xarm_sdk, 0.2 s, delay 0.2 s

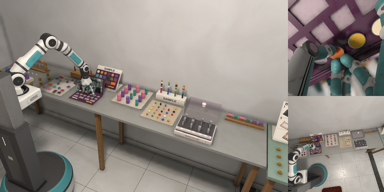R 600 -188 32, 3 0 -100, 100 1 3, 13, tips 0 -14 146, 89 -29 145, 9 13 146, -8 12 146, -89 -29 145. Base. Camera -910 -1374 1219, 78 32 -55, 40 -92 4
arm.set_servo_cartesian([599.9, -188.4, 32.3, 178.5, 0.2, 90.8])
arm.set_gripper_position(71)
arm.move_thumb(0.0, -13.9, 145.7)
arm.move_index(89.3, -28.9, 144.6)
arm.move_middle(9.2, 12.7, 145.7)
arm.move_ring(-8.1, 11.6, 145.7)
arm.move_little(-89.1, -29.1, 145.3)
base.move(0.0, 0.0, 0.0)

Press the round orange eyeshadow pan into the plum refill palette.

arm.set_servo_cartesian([599.0, -187.9, 20.2, 178.6, 0.2, 90.8])
arm.set_gripper_position(0)
arm.move_thumb(0.0, -7.8, 141.9)
arm.move_index(89.8, -29.2, 144.6)
arm.move_middle(6.1, 8.2, 143.0)
arm.move_ring(-4.4, 6.5, 142.5)
arm.move_little(-89.2, -29.2, 144.9)
